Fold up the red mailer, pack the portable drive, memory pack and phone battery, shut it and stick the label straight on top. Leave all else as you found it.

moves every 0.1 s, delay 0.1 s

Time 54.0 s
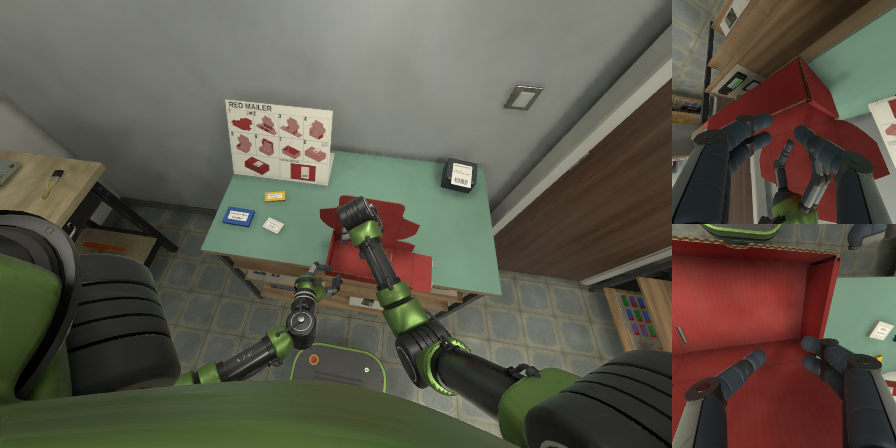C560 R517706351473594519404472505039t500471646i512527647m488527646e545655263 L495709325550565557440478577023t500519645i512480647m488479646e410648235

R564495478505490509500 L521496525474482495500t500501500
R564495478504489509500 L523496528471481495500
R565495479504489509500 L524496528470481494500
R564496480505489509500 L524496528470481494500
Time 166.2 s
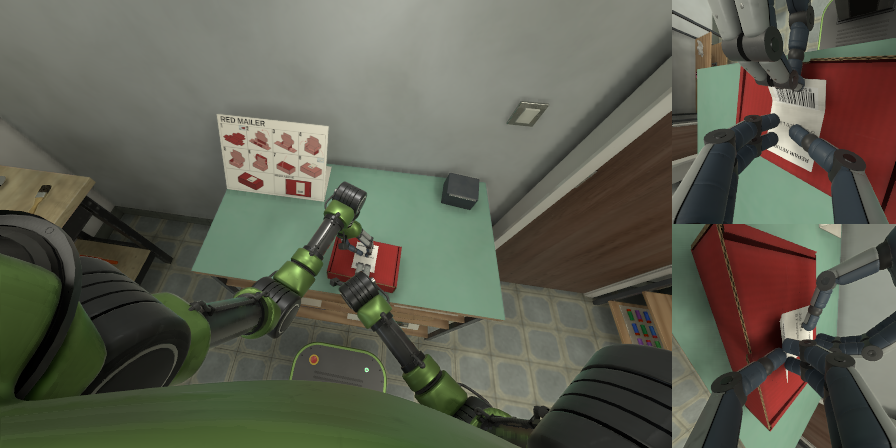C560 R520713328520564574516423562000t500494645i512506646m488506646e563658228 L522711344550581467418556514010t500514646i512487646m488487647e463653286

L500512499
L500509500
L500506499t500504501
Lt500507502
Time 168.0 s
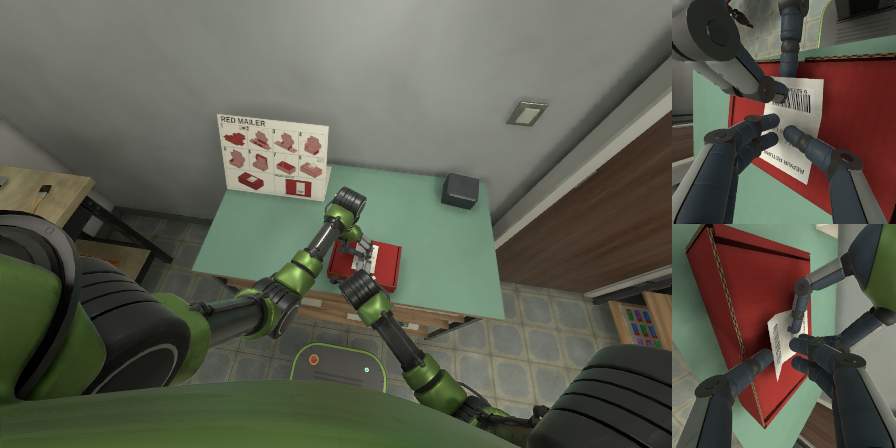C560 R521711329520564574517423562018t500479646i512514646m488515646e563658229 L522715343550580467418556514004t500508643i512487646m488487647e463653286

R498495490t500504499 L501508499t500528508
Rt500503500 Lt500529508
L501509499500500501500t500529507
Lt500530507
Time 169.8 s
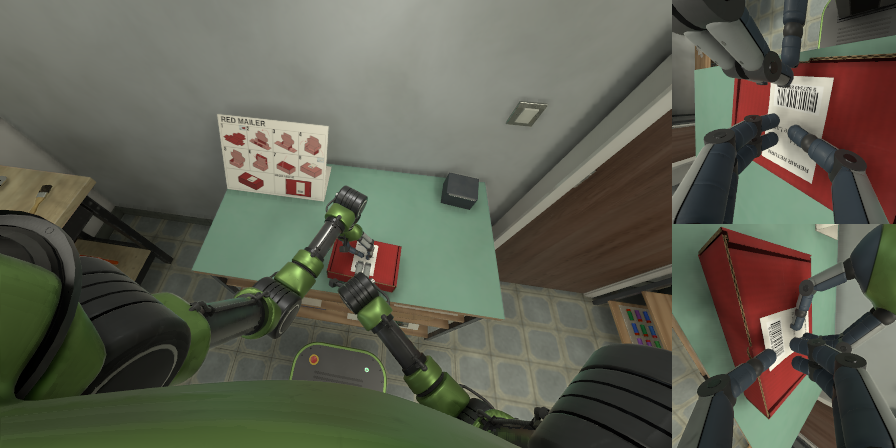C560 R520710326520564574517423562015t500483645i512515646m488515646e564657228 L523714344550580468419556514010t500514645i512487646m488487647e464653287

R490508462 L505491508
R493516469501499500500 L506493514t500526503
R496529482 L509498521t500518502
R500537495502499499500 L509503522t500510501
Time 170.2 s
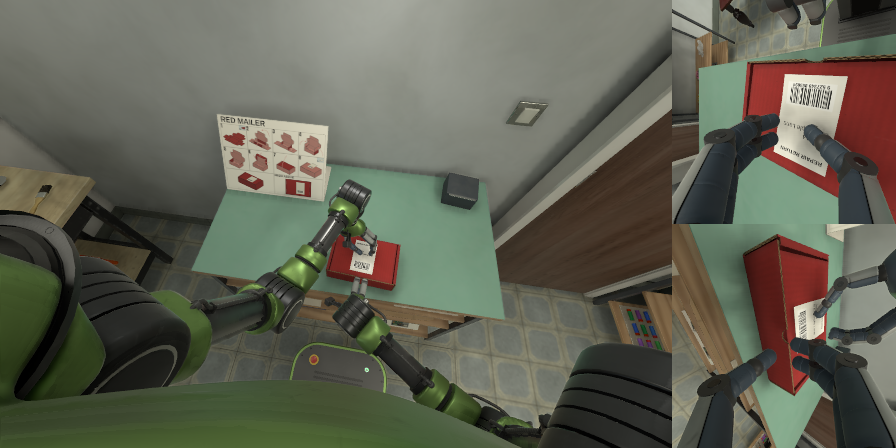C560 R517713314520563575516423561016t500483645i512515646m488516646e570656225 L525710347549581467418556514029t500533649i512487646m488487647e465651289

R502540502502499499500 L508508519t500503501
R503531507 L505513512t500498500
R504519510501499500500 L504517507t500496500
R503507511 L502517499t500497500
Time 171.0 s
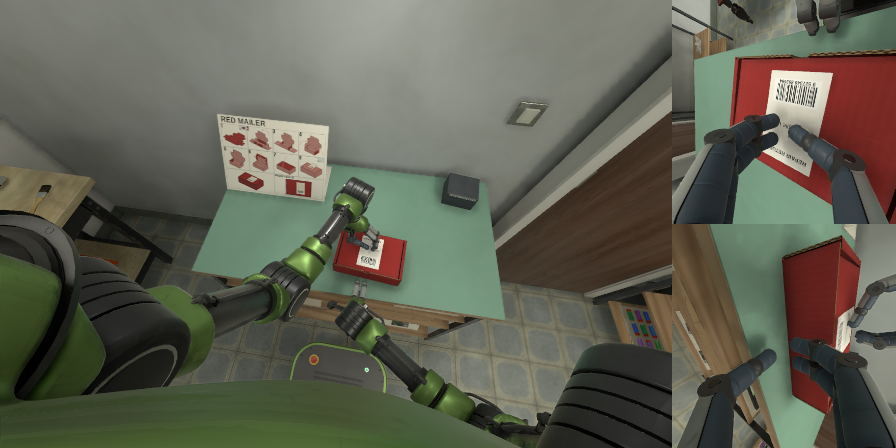C560 R518727316519561576514421560016t500483645i512515646m488516646e569656225 L527714350549581468418555514009t500513645i512487646m488487647e469649294

L494505475t500509503
L494504475t500510504
L494504476t500512504
L494504477t500512504
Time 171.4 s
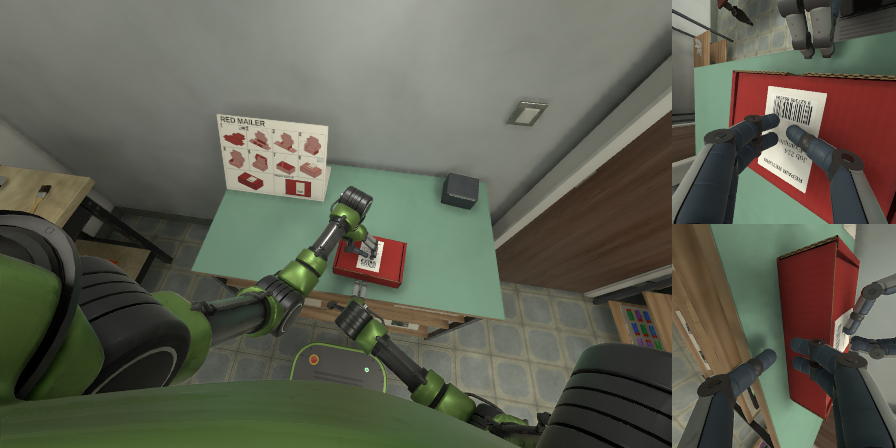C560 R518727316519561577514421560016t500483645i512515646m488516646e569656225 L526714343549581468418556514007t500511645i512487646m488487647e465652287

L494504477t500512504
L494504477t500513504
L494504476t500514504
L494502478
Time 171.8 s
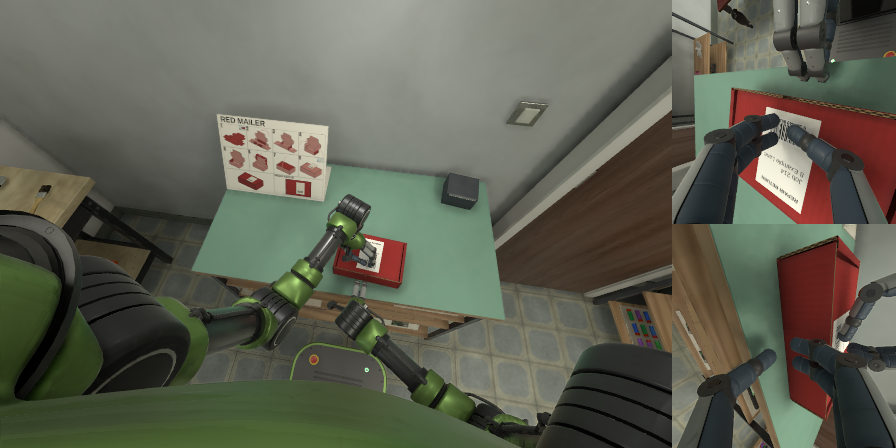C560 R518727316519561576515421560016t500483645i512515646m488516646e569656225 L524714336550581468418556514008t500512645i512487646m488487647e462654281

L495498481t500514503
L496492486
L498484492t500512503
R501496495 L488479501502501500500t500516500i500492500m500491500
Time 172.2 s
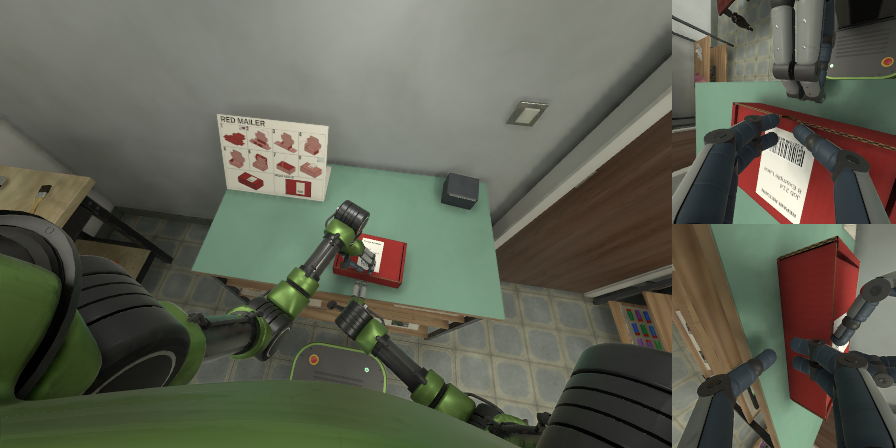C560 R518727316519561577514421560016t500483645i512515646m488516646e569656225 L522712330549581468418556514018t500522647i512487646m488487647e459656276

R503489488 L469477510506502499500t500516498i500483500m500483500
R511481483499500500500t500491500i500510500m500509500 L451478517509503498500t500508497i500483500m500483500
R522476485498500501500t500485500i500516500m500515500 L442479520511503498500t500501498
R535473490496500501500 L440479521512504498500t500496499
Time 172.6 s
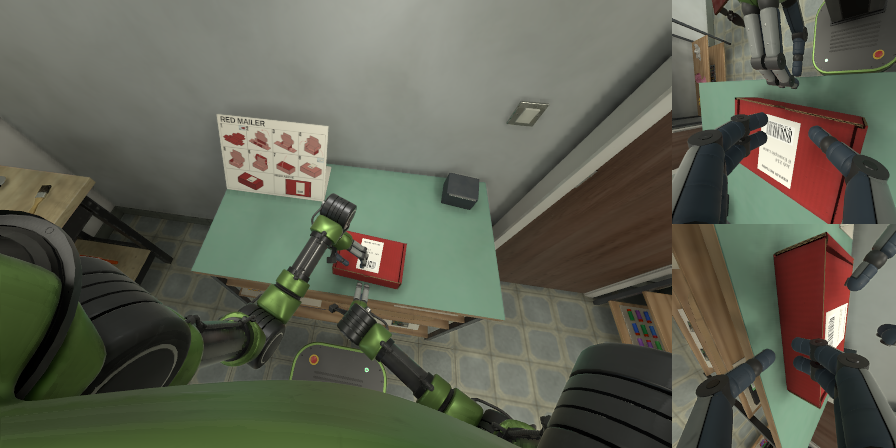C560 R520723312519562576515422560023t500479645i512519646m488519646e572656223 L511705334550582473419556520047t500536646i512472647m488472647e455657272

R546471496495500501500 L441480521512504498500i500498500
R552470499494500501500 L441480521512504498500
R555469500493500501500 L441480522512503498500
R556469500493501501500 L451483517510503499500
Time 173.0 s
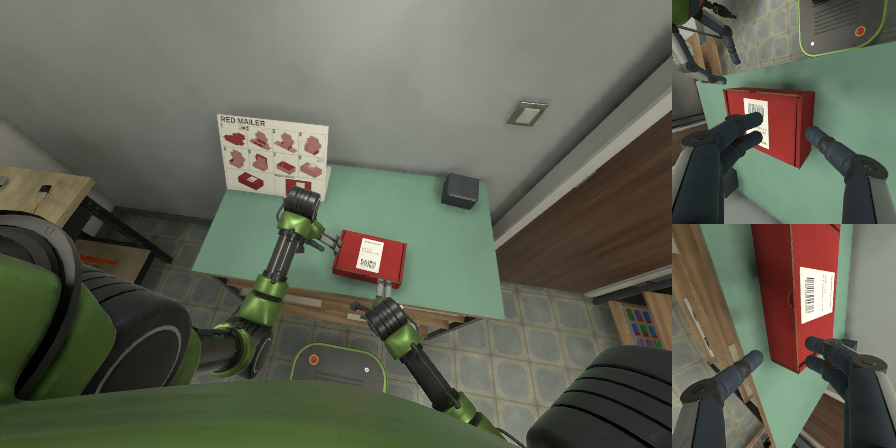C560 R537713311517567572516426566045t500468645i512531646m488531646e574652211 L490698343551584482422554532047t500533645i512469647m488469647e449658267

R556469500493501501500 L471490510
R556470500494501501500 L489496503
R556470501494500501500
R546475501495500501500
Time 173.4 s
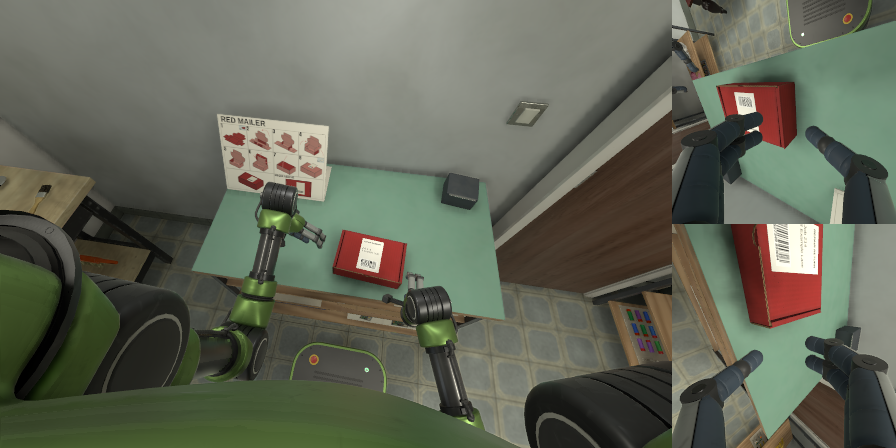C560 R557702311516574565518433572046t500468645i512531646m488531646e561650201 L480694346552585487423553537046t500532645i512469647m488469647e448658265

R527485500
hold
R502499500
hold
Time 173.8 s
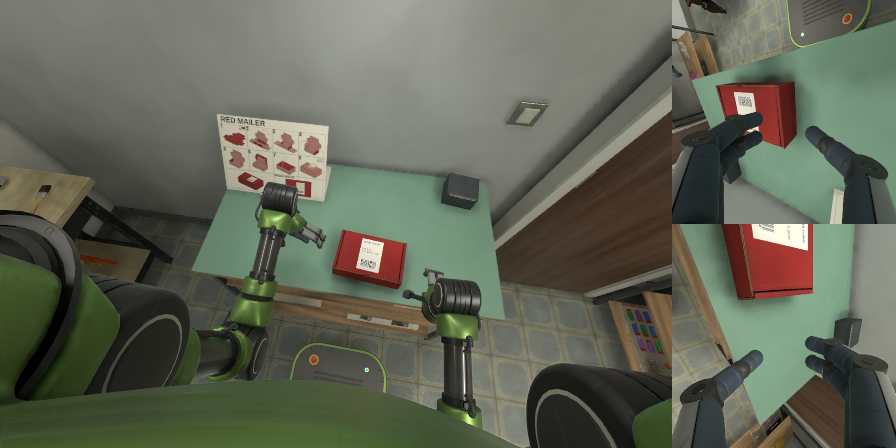C560 R566697311515576563518436574046t500468645i512531646m488531646e551651204 L480694346552585487423552537046t500532645i512469647m488469647e448658265

hold
hold
hold
hold
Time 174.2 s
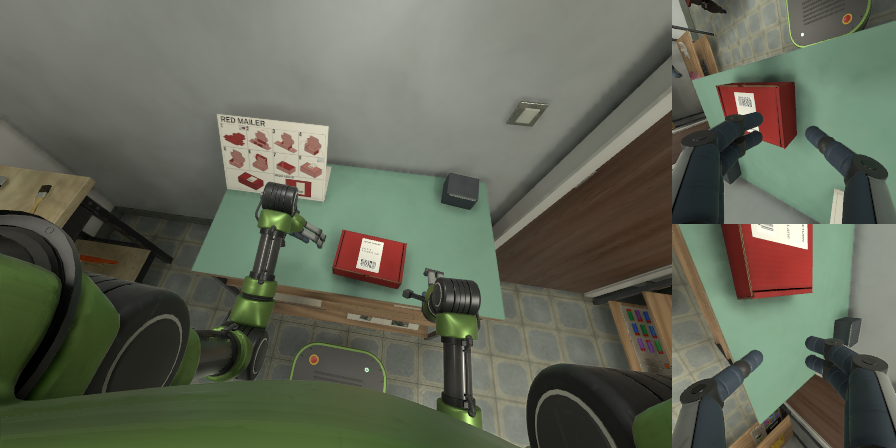C560 R566697311516576563518435574046t500468645i512531646m488531646e551652204 L480694346552585487423552537046t500532645i512469647m488469647e448658265

hold
hold
hold
hold
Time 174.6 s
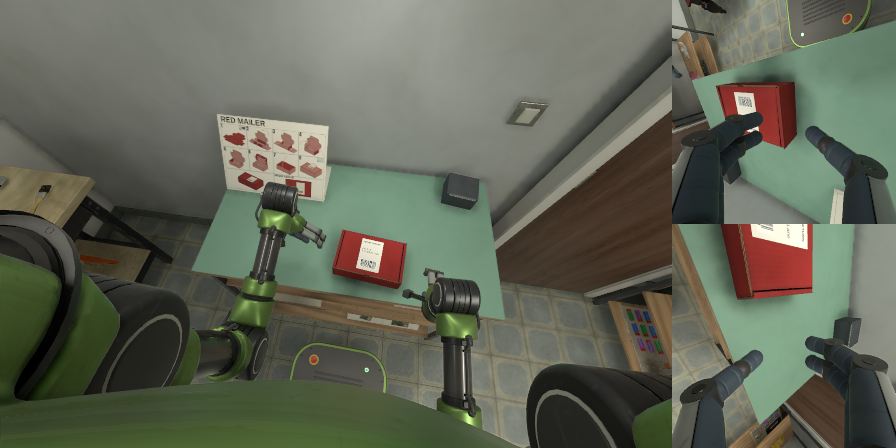C560 R566697311516576563518435574046t500468645i512531646m488531646e551652204 L480694346552585487423552537046t500532645i512469647m488469647e448658265

done
